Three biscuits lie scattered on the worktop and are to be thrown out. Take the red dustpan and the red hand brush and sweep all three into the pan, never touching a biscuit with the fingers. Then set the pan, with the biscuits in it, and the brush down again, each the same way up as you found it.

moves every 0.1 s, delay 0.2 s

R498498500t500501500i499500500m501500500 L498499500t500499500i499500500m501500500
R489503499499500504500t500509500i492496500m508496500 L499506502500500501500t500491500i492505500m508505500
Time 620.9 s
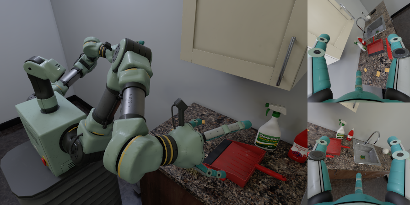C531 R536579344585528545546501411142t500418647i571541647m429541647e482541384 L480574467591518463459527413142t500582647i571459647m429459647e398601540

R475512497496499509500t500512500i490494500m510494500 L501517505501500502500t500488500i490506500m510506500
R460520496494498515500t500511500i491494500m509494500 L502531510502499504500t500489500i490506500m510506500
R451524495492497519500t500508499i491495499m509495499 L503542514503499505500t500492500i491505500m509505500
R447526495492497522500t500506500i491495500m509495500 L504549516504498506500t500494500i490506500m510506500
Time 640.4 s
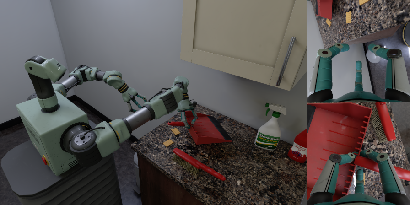C531 R545674471518581444402519496003t500492643i511504643m495508642e508614438 L478661506559581495452530417055t500535647i531482646m469482646e385621547

Rt504527479
Rt504526479i474484477
Rt504526479
Rt504527479
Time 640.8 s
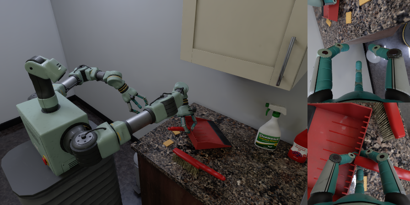C531 R545679471518581445402519496003t500492643i511504643m495508642e509616439 L478661505559581495452530417055t500535647i531482646m469482646e385621547

R498500497501502499500t504527479
R497504496501506497500t504527480m504472487
R495508494501510495500t504527480
R494512492502514494500t504527480
R494513491502515493500t504527480
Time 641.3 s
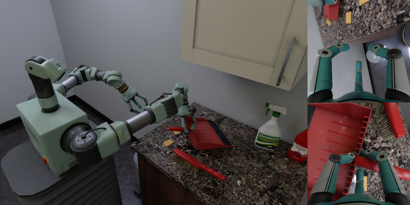C531 R545680471517582445402520498003t500492643i511503642m495507642e509617438 L478661506559581495452530417055t500535647i531482646m469482646e385621547

R495515491502514494500t504527480
R496513493501510495500t504527480
R497510496t504527480
R497506498t504527480
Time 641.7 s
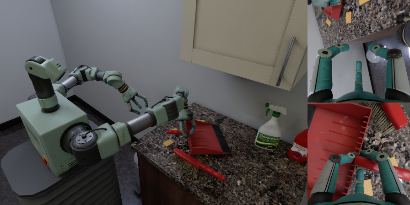C531 R543685468513582444405526515003t500492643i511503642m495507642e510620437 L478661505559581495452530417055t500535647i531482646m469482646e385621547

Rt504527480
Rt504527480
Rt504527480
Rt504527480
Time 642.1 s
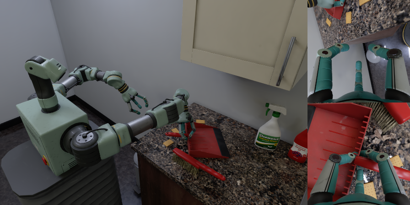C531 R543689468512581443406528520003t500492643i511503642m495507642e510623436 L478661505559581495452530417055t500535647i531482646m469482646e385621547

Rt504527480
R499498498500500500500t502515491i486491490m504487494
Rt500499500i499500500m501500500
Rt500498500i501501500m499501500
Rt500497500i502501500m497501500
Rt500497500i503502500m497501500
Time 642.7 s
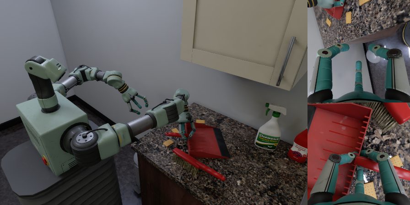C531 R543688468512581443406528520005t500491643i512504643m495508642e510623436 L478661505559581495452530417055t500535647i531482646m469482646e385621547

Rt500490501i508505501m491503501
Rt500479502i516511502m479508502
Rt500474503i520514503m469513502
Rm476510503
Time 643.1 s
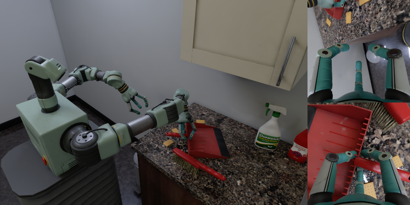C531 R543688468512581443406528520024t500480645i519509644m486512644e510623436 L477661505559581495452530417055t500535647i531482646m469482646e385621547

Rt500489501m489505502
hold
Rm498500501
Ri501501500
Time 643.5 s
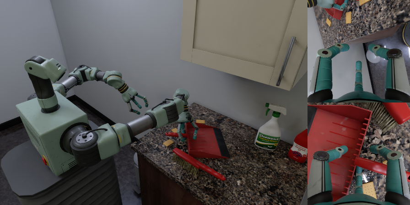C531 R543688468512581443406528520063t500460647i534519646m466520646e510623436 L477661505559581495452530417055t500535647i531482646m469482646e385621547

Rm497501501
hold
R499500498m496501501
hold
Rm495502501
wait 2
Rm494502501
hold
R498495500m493502501
R498487503
R497477507m494503501
R496468511m501500500
R494459512m504499499
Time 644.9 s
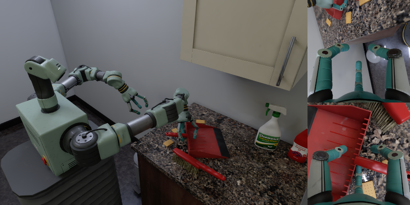C531 R542687468512582443406528520067t500459647i535520646m462521647e510622437 L478661505559581495452530417055t500535647i531482646m469482646e385621547

R491451512501499500500
R490451509502495501500
R490456504504488501500
R492468498505482502500
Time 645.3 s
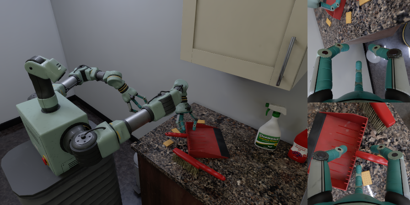C531 R541674473512582444406528520066t500459647i535520646m463521647e506614441 L477661506559581495452530417055t500535647i531482646m469482646e385621547

R495479493506479503500
R497489491506479503500
R499494491507479503500
R499497491507479503500
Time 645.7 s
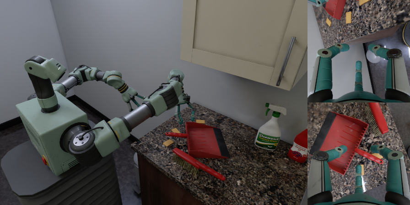C531 R538661474521585451403525503066t500459647i535520646m464521646e510602434 L477661506559581495452530417055t500535647i531482646m469482646e385621547

R500497491507478503500
R500497491507478503500
R500497491507478503500
R500498491507479503500
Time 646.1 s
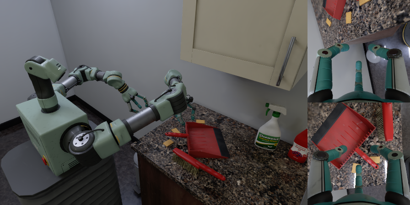C531 R539660472529589465405522479066t500459647i535520646m464521646e516600422 L478661505559581495452530417055t500535647i531482646m469482646e385621547

R500498491506479503500
R500498491506479503500
R500498491506478503500
R500498491507478503500
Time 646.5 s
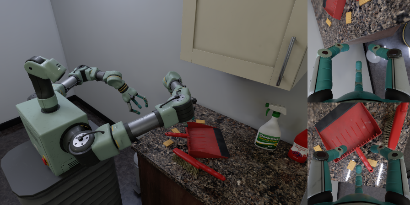C531 R539660469533593481413522456066t500459647i535520646m464521646e522600410 L478661505559581495452530417055t500535647i531482646m469482646e385621547

R500498490507478503500
R500497491507478502500
R500497491507479502500
R500497491507479503500
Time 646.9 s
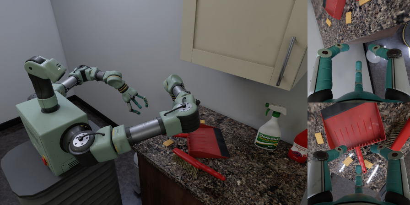C531 R540660467532595498427523435066t500459647i535520646m464521646e525602397 L478661505559581495452530417055t500535647i531482646m469482646e385621547

R501498490507479503500
R501498490507478503500
R501497489507478503500
R501497489506478503500
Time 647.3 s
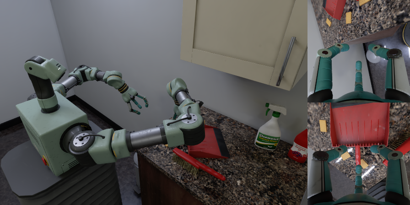C531 R540659464527595514446527420066t500459647i535520646m464521646e527605385 L478661505559581495452530417055t500535647i531482646m469482646e385621547

R501497489507478503500
R501498490507478502500
R501497489507479502500
R501498489506479503500
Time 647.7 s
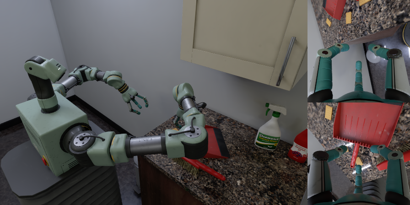C531 R541659461518594528469532411066t500459647i535520646m464521646e527609374 L478661505559581495452530417055t500535647i531482646m469482646e385621547

R501497489507479503500
R501498490507478503500
R501497490507478503500
R501497489507478503500
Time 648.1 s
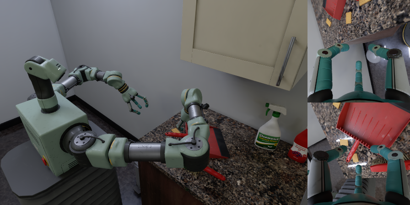C531 R541658457506592539492539408066t500459647i535520646m464521646e527613365 L478661505559581495452530417055t500535647i531482646m469482646e385621547

R501497488507478503500
R502497488507478502500 L504499496
R502497488506478502500 L514499489
R502497486506478502500 L527499480
